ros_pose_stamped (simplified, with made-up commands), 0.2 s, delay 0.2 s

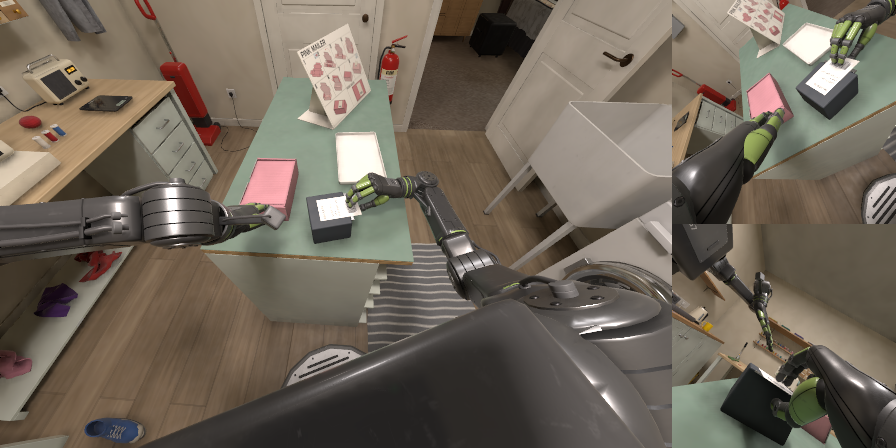R 470 -208 923, 7 85 -52, 5 52 85, 24, tips 15 27 124, 24 65 125, 6 67 125, -10 41 66, -21 39 59. L 376 56 992, -12 3 -99, -95 29 12, 30, tips 55 -104 74, 27 -144 97, 4 -154 101, -18 -145 97, -40 -123 85. Base. Head -19 54. Camera 93 -25 1404, 56 -19 -81, -32 -95 0
right_pose: {position: {x: 0.4702, y: -0.2085, z: 0.9232}, orientation: {x: 0.037, y: 0.871, z: 0.489, w: 0.018}}
right_gripper: {position: 0.0240}
right_thumb: {thumb_x: 0.0147, thumb_y: 0.0270, thumb_z: 0.1240}
right_index: {index_x: 0.0235, index_y: 0.0651, index_z: 0.1249}
right_middle: {middle_x: 0.0060, middle_y: 0.0669, middle_z: 0.1250}
right_ring: {ring_x: -0.0098, ring_y: 0.0405, ring_z: 0.0659}
right_little: {little_x: -0.0213, little_y: 0.0390, little_z: 0.0594}
left_pose: {position: {x: 0.3763, y: 0.0564, z: 0.9917}, orientation: {x: 0.595, y: -0.802, z: -0.047, w: 0.039}}
left_gripper: {position: 0.0300}
left_thumb: {thumb_x: 0.0553, thumb_y: -0.1037, thumb_z: 0.0742}
left_index: {index_x: 0.0271, index_y: -0.1436, index_z: 0.0968}
left_middle: {middle_x: 0.0044, middle_y: -0.1537, middle_z: 0.1014}
left_ring: {ring_x: -0.0178, ring_y: -0.1450, ring_z: 0.0975}
left_little: {little_x: -0.0402, little_y: -0.1232, little_z: 0.0848}
base: {forward: 0.0000, left: 0.0000, turn_left: 0.000}
head: {pan: -0.330, tilt: 0.938}

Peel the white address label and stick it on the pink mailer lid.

right_pose: {position: {x: 0.4705, y: -0.2085, z: 0.9231}, orientation: {x: 0.037, y: 0.871, z: 0.490, w: 0.018}}
right_gripper: {position: 0.0144}
right_thumb: {thumb_x: 0.0147, thumb_y: 0.0310, thumb_z: 0.1240}
right_index: {index_x: 0.0235, index_y: 0.0595, index_z: 0.1252}
right_middle: {middle_x: 0.0060, middle_y: 0.0619, middle_z: 0.1250}
right_ring: {ring_x: -0.0099, ring_y: 0.0405, ring_z: 0.0652}
right_little: {little_x: -0.0214, little_y: 0.0392, little_z: 0.0589}
left_pose: {position: {x: 0.3762, y: 0.0564, z: 0.9917}, orientation: {x: 0.595, y: -0.802, z: -0.046, w: 0.039}}
left_gripper: {position: 0.0303}
left_thumb: {thumb_x: 0.0548, thumb_y: -0.1039, thumb_z: 0.0743}
left_index: {index_x: 0.0277, index_y: -0.1433, index_z: 0.0970}
left_middle: {middle_x: 0.0045, middle_y: -0.1539, middle_z: 0.1013}
left_ring: {ring_x: -0.0176, ring_y: -0.1449, ring_z: 0.0976}
left_little: {little_x: -0.0403, little_y: -0.1232, little_z: 0.0848}
base: {forward: 0.0001, left: 0.0002, turn_left: 0.000}
